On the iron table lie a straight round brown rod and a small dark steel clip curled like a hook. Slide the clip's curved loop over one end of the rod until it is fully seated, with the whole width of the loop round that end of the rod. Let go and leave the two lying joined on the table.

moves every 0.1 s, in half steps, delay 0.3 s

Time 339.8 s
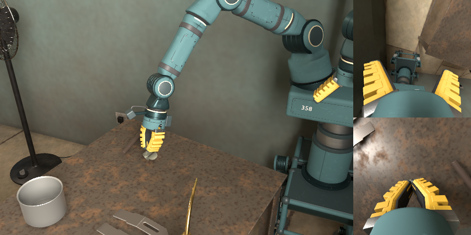C531 R474669491474591467431506572000e534565543 L601612449500600500408500539087e670533488

R448504525503460544500
R461502520501468533500
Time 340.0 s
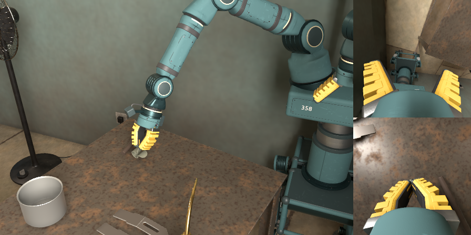C531 R467670494463585463419490558000e532568548 L601612449500600500408500539087e670533488

R473500514500478522500
R488500506
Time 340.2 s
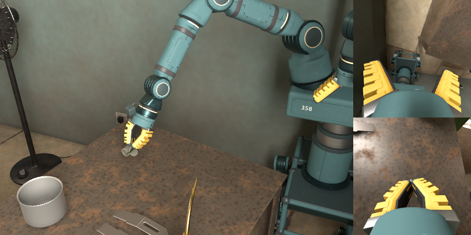C531 R461670497456579458414476545000e529571554 L601612449500600500408500539087e670533488

hold
R502500499500500500500
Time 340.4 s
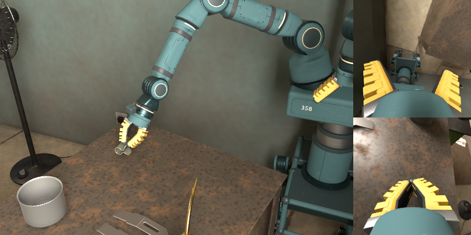C531 R458670498453575454413468537000e527573559 L601612449500600500408500539087e670533488

hold
R500502500
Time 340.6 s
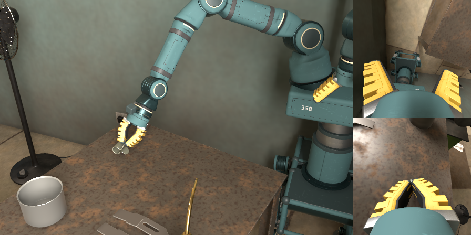C531 R457670499452574453413467537000e527574560 L601612449500600500408500539087e670533488

R500512500
R502522499
R502526499
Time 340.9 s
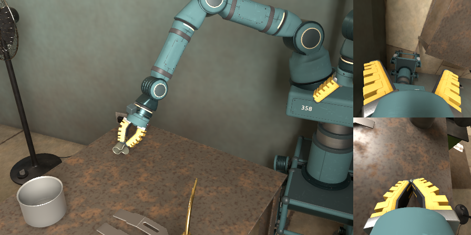C531 R458670499452574453413467536000e527574560 L601612449500600500408500539087e670533488

R503524496
R501516497
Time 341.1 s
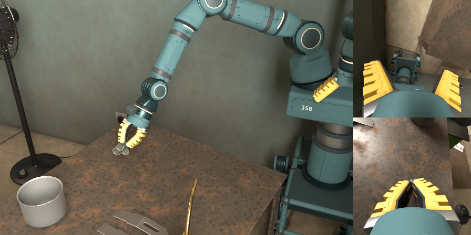C531 R458672499452575453413467536000e526576560 L601612449500600500408500539087e670533488

R500512500500498500513
R501508502
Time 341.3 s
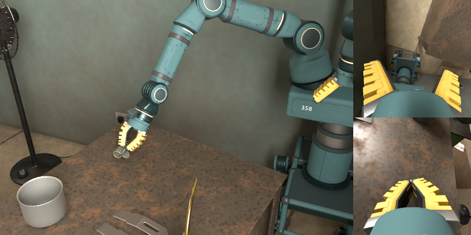C531 R458675498452575453413467536000e525577559 L601612449500600500408500539087e670533488

R501504502500500500500
hold
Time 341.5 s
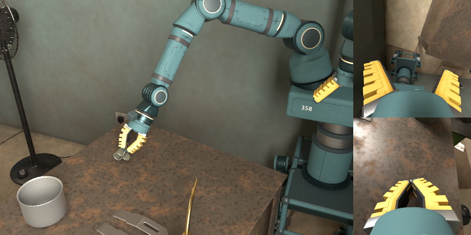C531 R458676498453574453413467536000e525579559 L601612449500600500408500539087e670533488

hold
hold
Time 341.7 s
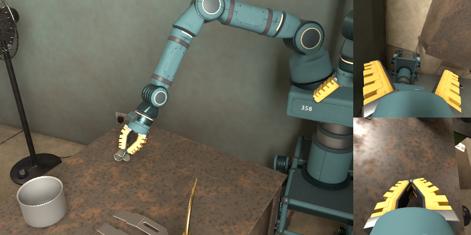C531 R458677498453574453413467536000e525579559 L601612449500600500408500539087e670533488

R501498502500500500507
R504484507503500496500
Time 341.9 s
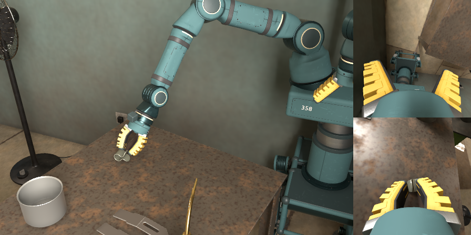C531 R458677498453574453413467536021e525579559 L601612449500600500408500539087e670533488

R508470520506502490506
R518472543515504476500
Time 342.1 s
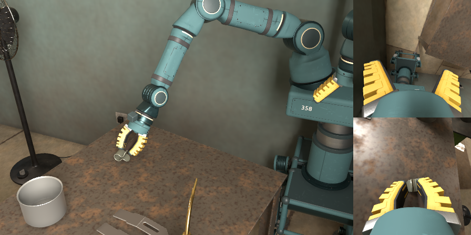C531 R458677498453574453413467536029e525579559 L601612449500600500408500539087e670533488

R525484561521506467500
R524492560519506467500
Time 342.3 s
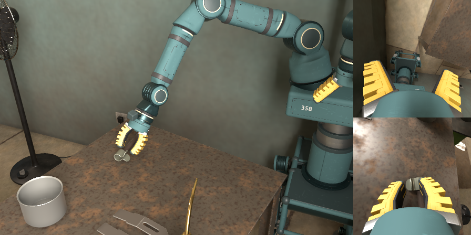C531 R459674500455577455412469536037e526575560 L601612449500600500408500539087e670533488

R518496543513504477500
R509498522509502486500
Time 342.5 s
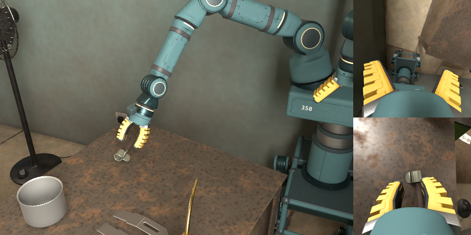C531 R462672507463585462409477536037e528571562 L601612449500600500408500539087e670533488

R504500507503500494503
hold
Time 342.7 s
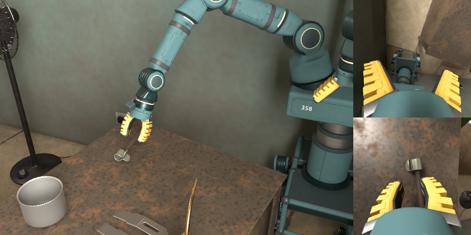C531 R464671511470589467408483536037e528570563 L601612449500600500408500539087e670533488

hold
hold
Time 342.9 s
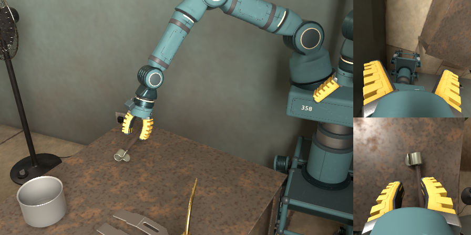C531 R464671512473591468408485536037e528569563 L601612449500600500408500539087e670533488

hold
hold
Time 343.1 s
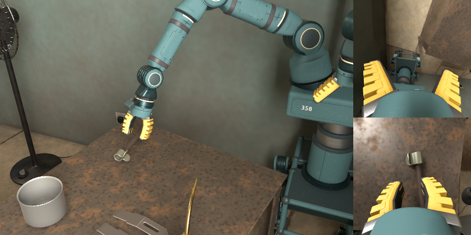C531 R464671512473591468408485536037e528570563 L601612449500600500408500539087e670533488

hold
R492508511504502491495
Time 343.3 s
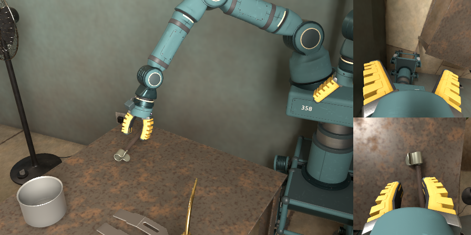C531 R464671512473591468408485536041e528570563 L601612449500600500408500539087e670533488

R484516522510504481490
R477530530516506474500
R478538532518506470486
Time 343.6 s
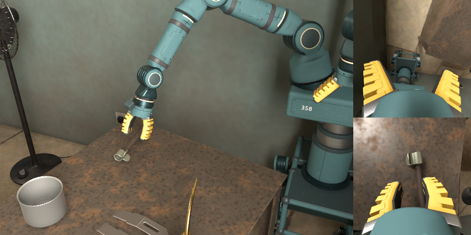C531 R464671512473591468408486536041e528570563 L601612449500600500408500539087e670533488

R486542521512502480500
R494540510506500490500
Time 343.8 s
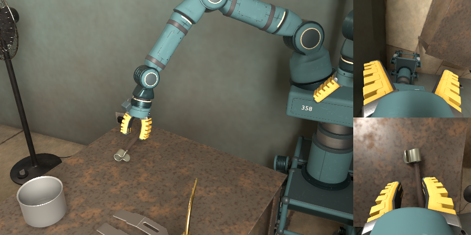C531 R462673515481594473408492537040e526575562 L601612449500600500408500539087e670533488

R499532503
R498520501
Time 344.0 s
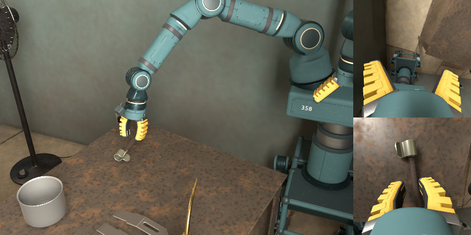C531 R459678519490597479408499539029e524581561 L601612449500600500408500539087e670533488

R500510500
hold
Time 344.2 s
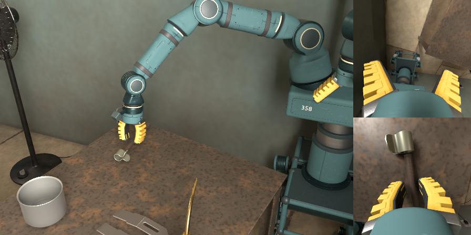C531 R459682519493598481408501539029e523585560 L601612449500600500408500539087e670533488

R500502500
R500502500500500500479
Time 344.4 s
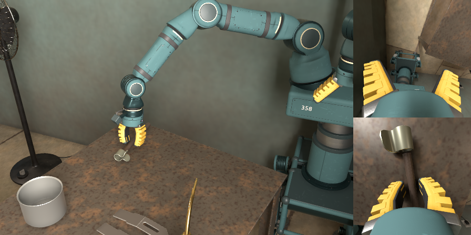C531 R459684519493598481408501538029e523585560 L601612449500600500408500539087e670533488

hold
hold
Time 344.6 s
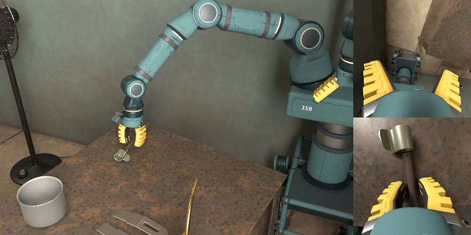C531 R459684519492598481408500538029e523585560 L601612449500600500408500539087e670533488

hold
hold
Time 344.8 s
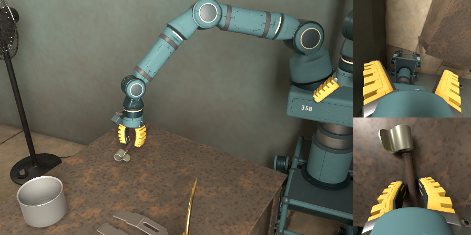C531 R459684519492598481408500538029e523585560 L601612449500600500408500539087e670533488

hold
hold
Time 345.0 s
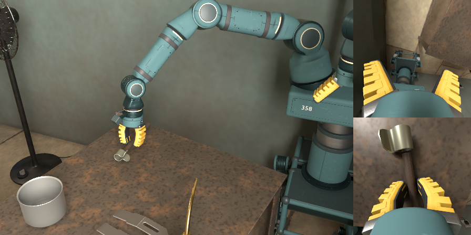C531 R459684519492598481408500538014e523585560 L601612449500600500408500539087e670533488

R502496499496500502500
R502492499495500503500
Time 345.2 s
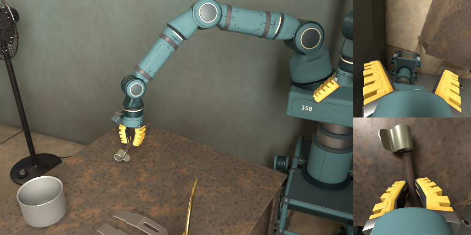C531 R459684519492598481408500538014e523585560 L601612449500600500408500539087e670533488

R500492500
R500494500498500501500
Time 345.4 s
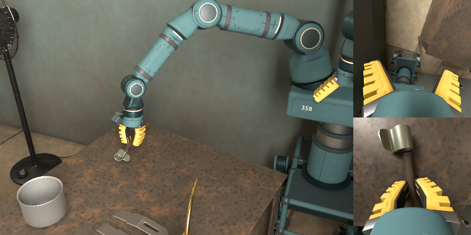C531 R459684519492598481408500538014e523585560 L601612449500600500408500539087e670533488

hold
hold
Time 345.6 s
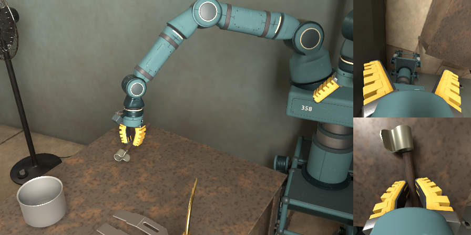C531 R459683519491597479408500538014e523584561 L601612449500600500408500539087e670533488

R494498489500502500500
R490498480
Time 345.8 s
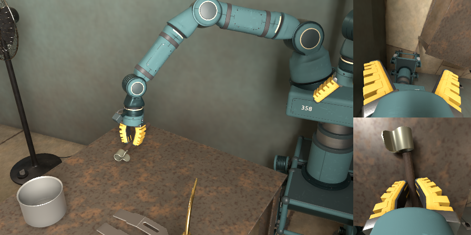C531 R459683519491597478408500538014e523584562 L601612449500600500408500539087e670533488

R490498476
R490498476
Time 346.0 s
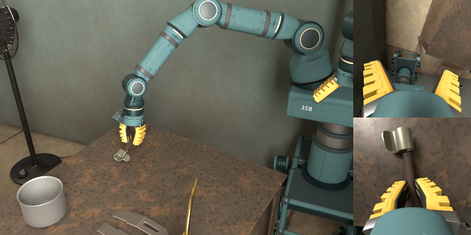C531 R459683519491597478408500538014e523584561 L601612449500600500408500539087e670533488

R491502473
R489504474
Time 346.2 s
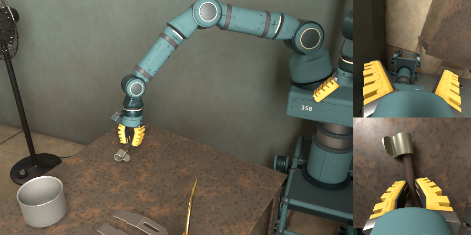C531 R458683517491597478408500539017e523586559 L601612449500600500408500539087e670533488

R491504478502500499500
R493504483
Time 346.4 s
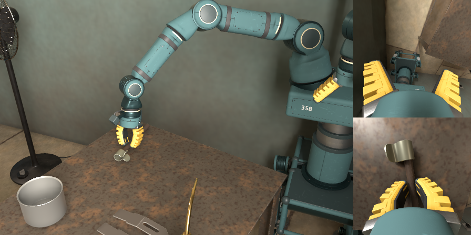C531 R457682514491597478408500539016e523588557 L601612449500600500408500539087e670533488

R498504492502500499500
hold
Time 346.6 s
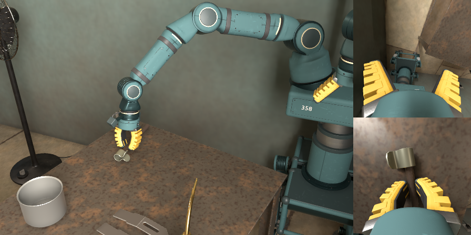C531 R456683511491597478408500539016e522590555 L601612449500600500408500539087e670533488

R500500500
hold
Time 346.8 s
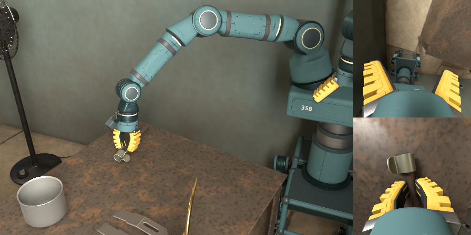C531 R455683510491597479408500539016e522591554 L601612449500600500408500539087e670533488

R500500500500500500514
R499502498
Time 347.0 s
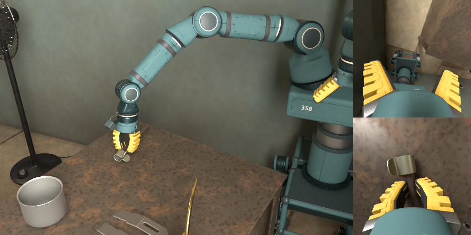C531 R455683510492598480408500539015e522591554 L601612449500600500408500539087e670533488

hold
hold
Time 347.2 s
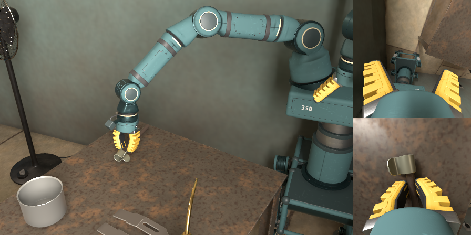C531 R455683510491598480408500539014e522591554 L601612449500600500408500539087e670533488

hold
hold
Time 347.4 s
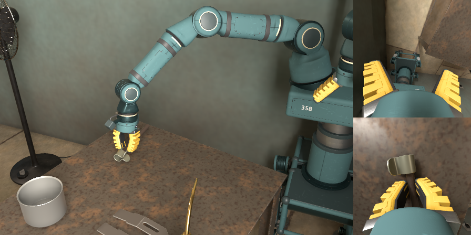C531 R455683510492598480408500539022e522591554 L601612449500600500408500539087e670533488

R502500504
R505498513
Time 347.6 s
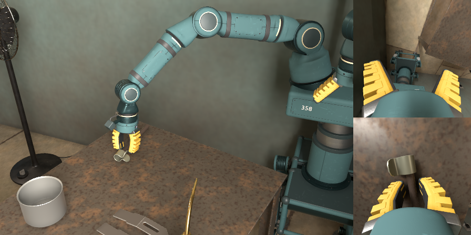C531 R455683510492598480408500539029e522591554 L601612449500600500408500539087e670533488

R508496520
R509498522
